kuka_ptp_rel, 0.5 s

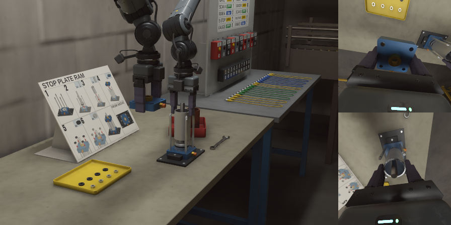R joints 70 4 -122 93 -58 -22 89, 302 -2 168, 0 0 -100, -100 0 0, 56. L joints 81 48 -125 122 -56 -25 -23, 303 238 244, 0 0 -100, -1 -100 0, 82. Torso joints 712. Base. Camera -311 1336 564, 43 -86 -26, -89 -45 1

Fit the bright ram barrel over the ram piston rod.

R: PTP_REL {A1 -1.95, A2 -0.75, A3 -0.90, A4 -3.14, A5 1.79, A6 -0.27, A7 -2.10}
R: GRIP(44.5)
L: GRIP(70.0)
